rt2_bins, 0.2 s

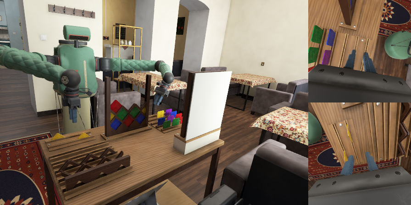R 925 -160 154, 0 0 -100, 99 15 0, 36. L 770 433 130, 7 -46 -89, -99 -15 0, 24. Base. Camera 1873 -271 554, -81 50 -31, 50 86 8

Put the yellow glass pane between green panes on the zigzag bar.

0 128 128 128 128 128 128 171 130 156 110 125 128 128 199 128 128 128
